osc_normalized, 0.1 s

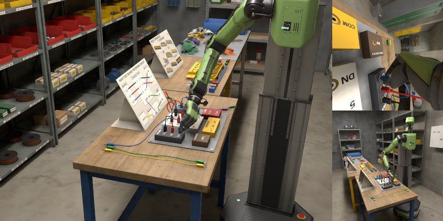R 321 -418 863, 39 -51 -76, 79 61 0, 0, tips 14 36 124, 16 57 126, 6 45 63, -10 43 56. Base. Camera 1877 182 1676, -84 -37 -40, -41 91 1

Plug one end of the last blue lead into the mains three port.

[-0.002, -0.005, 0.007, 0.001, -0.014, 0.006, 1.00, 0.000, 0.000, 0.000, 0.000, 0.000, 0.000, 0.000, 0.000, 0.000, 0.000, 0.000, 0.000, 0.000, 0.000, 0.000]
